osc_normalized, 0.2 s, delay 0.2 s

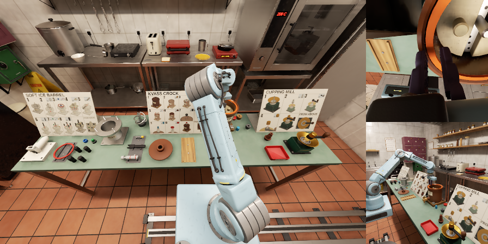R 616 -26 197, -2 7 -100, 26 -96 -7, 16. Base. Head 0 49. Camera 18 185 722, 66 0 -75, 0 -100 0

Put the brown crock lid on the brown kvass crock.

[-0.019, 0.025, 0.095, 0.000, 0.000, 0.000, -0.55, 0.000, 0.000, 0.000, 0.000, 0.000]
